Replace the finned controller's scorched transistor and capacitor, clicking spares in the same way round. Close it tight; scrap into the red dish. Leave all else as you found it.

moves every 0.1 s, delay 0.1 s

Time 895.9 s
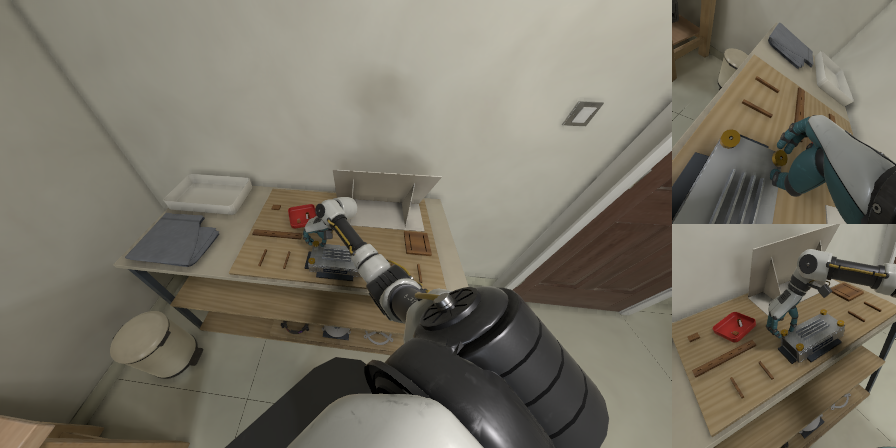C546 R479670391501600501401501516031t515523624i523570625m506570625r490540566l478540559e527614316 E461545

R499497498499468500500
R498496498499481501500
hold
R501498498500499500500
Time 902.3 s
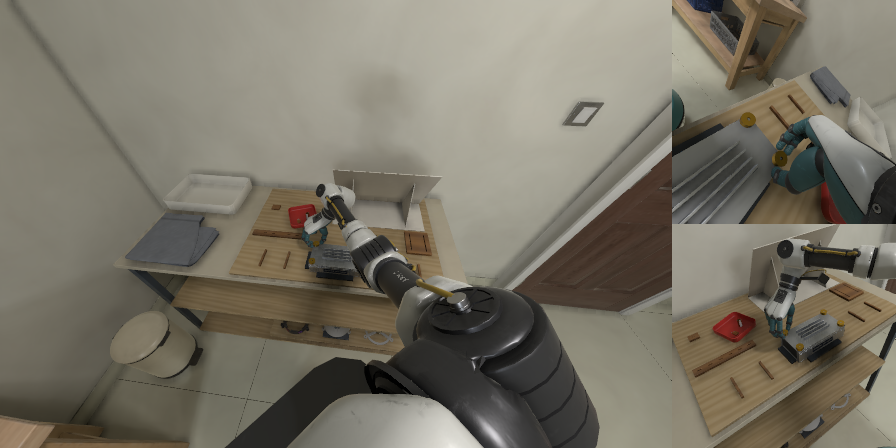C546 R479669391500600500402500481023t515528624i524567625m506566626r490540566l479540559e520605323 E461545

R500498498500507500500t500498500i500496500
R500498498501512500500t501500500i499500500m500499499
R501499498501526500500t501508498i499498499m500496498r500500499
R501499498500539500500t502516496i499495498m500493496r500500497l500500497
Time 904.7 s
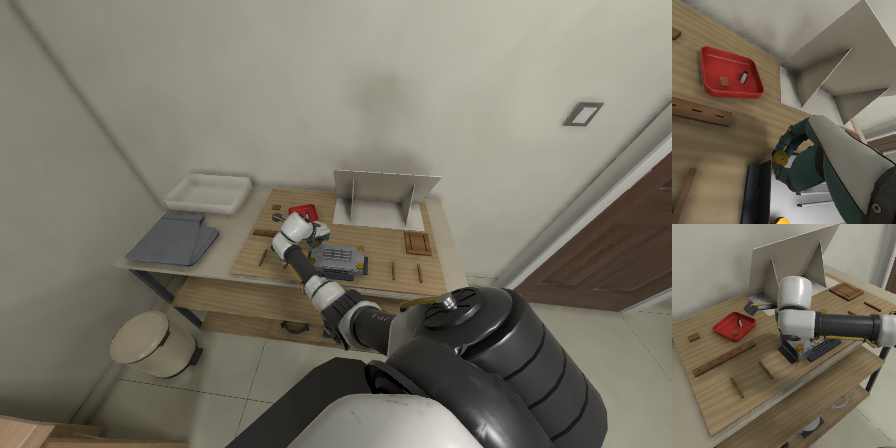C546 R478670390500600500558500582015t512532623i524563625m505562625r490542556l478542551e503621298 E461545

R500498498500524500500t506516495i498491497r500501499
R500498499500523500500
R499498499500523500500
R499497499500523500500t509516495
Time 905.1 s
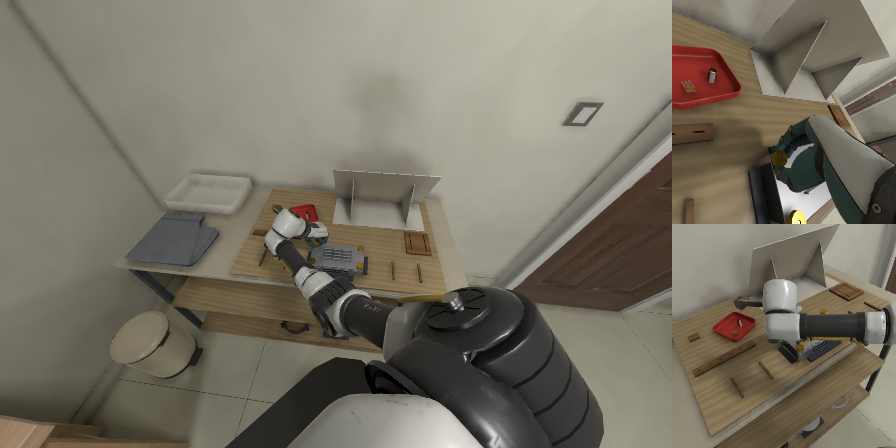C546 R479670391500600500578500562015t511532623i524563625m505562625r490543556l478542551e498616303 E461545

R499497499500520500500
R499497499500512500500
hold
Rt511516495m501493497
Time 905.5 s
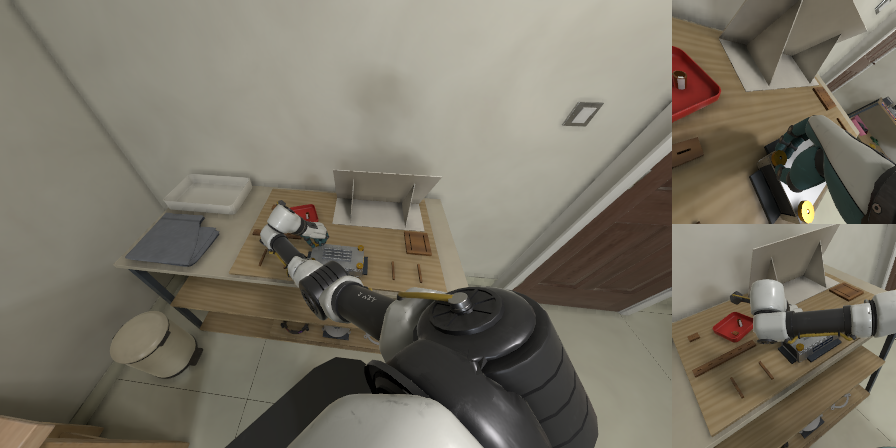C546 R479670390501600500590500543014t511533623i524563625m505561624r490543556l478542551e493609308 E461545

hold
Rt510513496i498492497m500495498
R499497500500498501500t504506499i499496499m499498499
R499498501500495501500t499499500i500501500m499501500
R499498500500487500500t500497500i500502500m500503500
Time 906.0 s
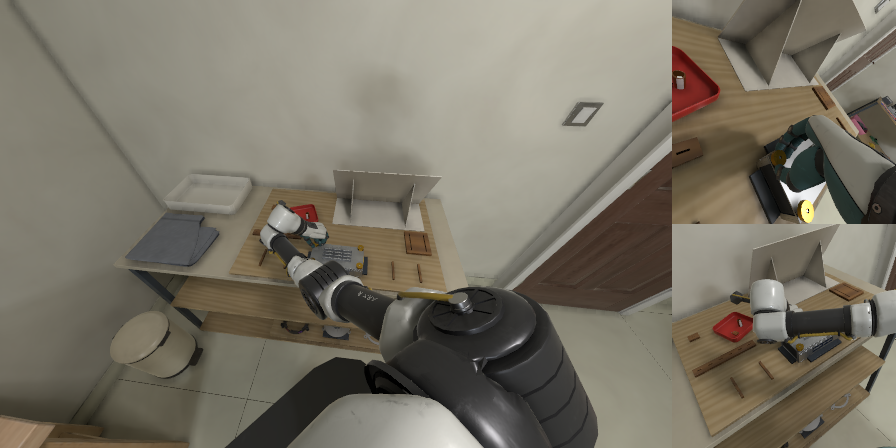C546 R479670390500600500590500544015t511532623i524564625m506561625r490543556l478542551e493609308 E461545

R499498500501477500500t500495500i500504500m500504500
R499498499501471500500t503494500i500506500m501507500r500499504l500499503
R500498498500470500500t503495501i500504500m501507500
R501498498500479500500t503497501m501504501r500497504l501498506
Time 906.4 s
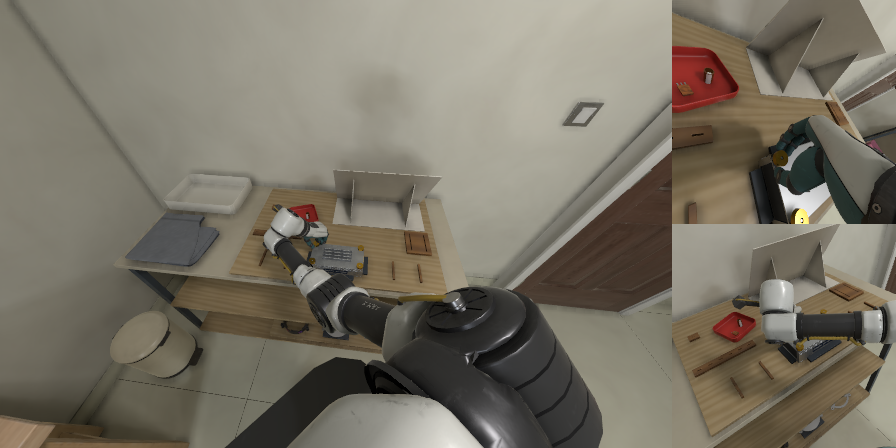C546 R478670391500600500575500566025t511527623i524568625m505566625r490542557l478541552e498616303 E461545

R501498499500490500500r500499505
Rt502499500m500499500r500499505l500500503
R499498499r500500504l500500502
Rl500500502
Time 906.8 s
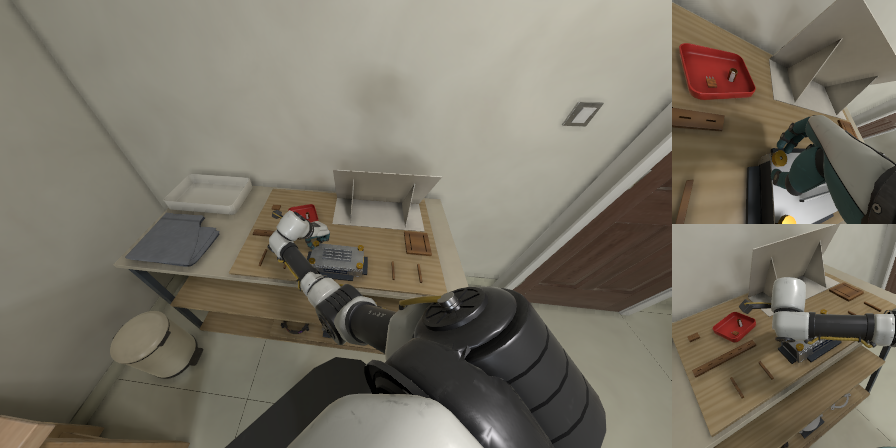C546 R478669391500600500561500579031t514524624i524570625m506570625r490540563l479540557e501620300 E461545

Rt500504500i500492500m500495500r500500502
Ri500491500r500500501
Rt500504500i500496500m500495500
Rt500504500i499501500m500495500
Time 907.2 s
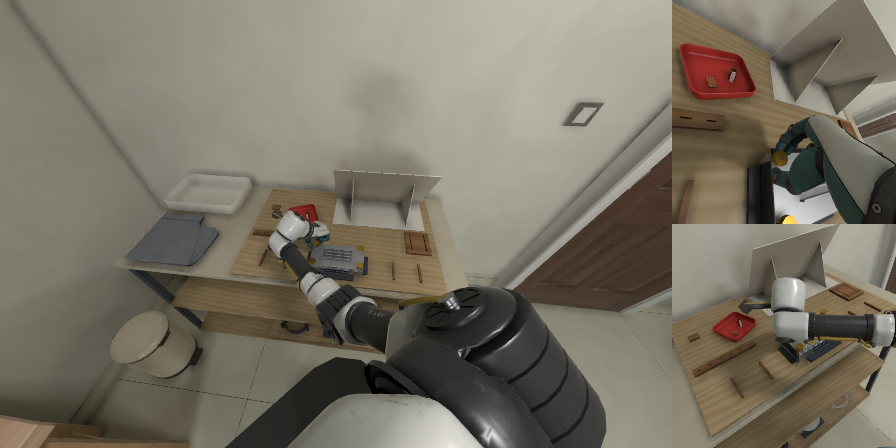C546 R478669391500600500562500579024t515527624i524565625m506566625r490540566l478539559e501620299 E461545

hold
Rt500504500m500500499
Rt500503499i500497499m500498499
Rt501515495i499491497m499491496r500500498l501500498
Rt503526489i498485495m499484493r500500497
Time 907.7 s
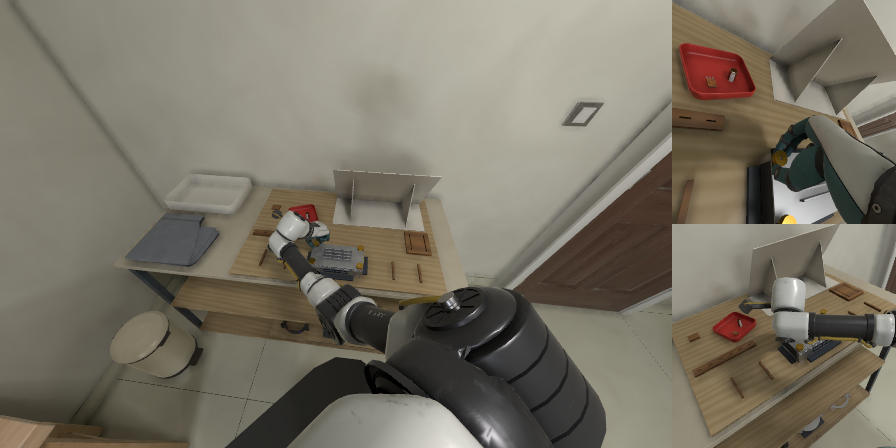C546 R478670390500600500562500579017t515531624i524565625m506563625r490540566l479539559e501620299 E461545

Rt502522492i498488497m499487495r500500497l501500497
Rr500500497
Rr500500497l500500498
Ri499488496r500500497l500500498
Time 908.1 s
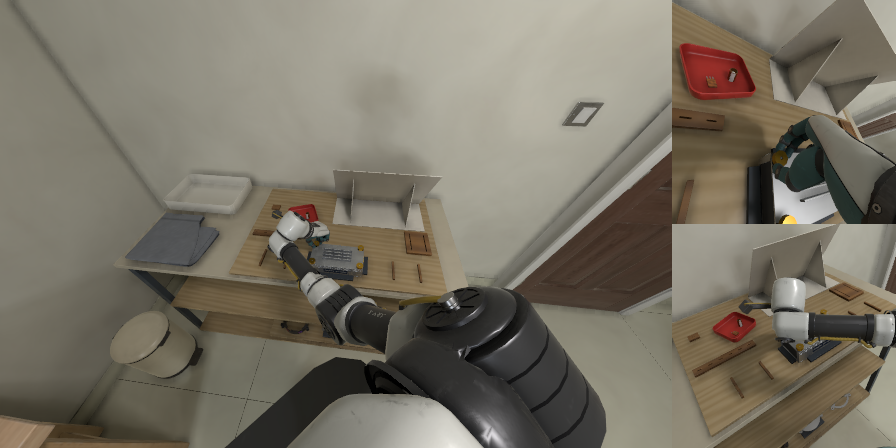C546 R478670390500600500562500579015t515532624i523564625m505562625r490540562l479540556e501620299 E461545

Rt503520492i499489496m501490495r500500497l500500498
hold
R500498499501501500500t503519493i498490497m500490496r500501497l500501498
R499498499501510500500
R499498499500522500500t502521493i498489497m499489496l500501498
